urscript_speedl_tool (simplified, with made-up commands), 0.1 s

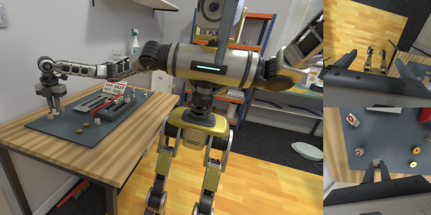R -468 399 716, -1 100 0, 100 1 -1, 17. L 137 27 208, 0 100 0, -95 0 31, 110. Base. Camera 491, 4 43 90, 100 -9 0

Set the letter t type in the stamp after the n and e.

right: speedl(in_tool([0.086, 0.142, -0.064, -0.04, 0.00, -1.27]), a=5)
right: rq_move(224)
left: speedl(in_tool([0.000, 0.000, 0.000, 0.00, 0.00, 0.00]), a=5)
left: rq_move(0)
set_base([0.000, 0.000, 0.00])
